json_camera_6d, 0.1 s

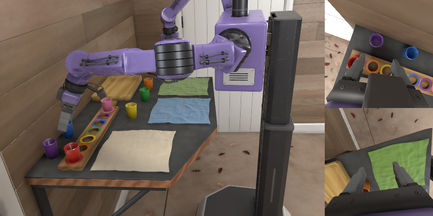R 46 -285 1545, 8 90 42, 97 3 -24, 70. L -324 46 949, -35 85 38, -5 -42 91, 69. Base. Camera 540, -8 -90 -42
{"right": {"position": [0.046, -0.285, 1.545], "rotation": [0.226, -0.430, 0.874, 0.971, 0.028, -0.238], "gripper": 0.070}, "left": {"position": [-0.324, 0.046, 0.949], "rotation": [-0.934, -0.303, -0.189, -0.047, -0.423, 0.905], "gripper": 0.069}, "base": [0.000, 0.000, 0.000]}

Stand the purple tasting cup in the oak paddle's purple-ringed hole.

{"right": {"position": [0.044, -0.284, 1.544], "rotation": [0.218, -0.430, 0.876, 0.973, 0.024, -0.231], "gripper": 0.070}, "left": {"position": [-0.311, 0.060, 0.918], "rotation": [-0.931, -0.284, -0.230, -0.098, -0.413, 0.906], "gripper": 0.069}, "base": [0.000, 0.000, -0.029]}
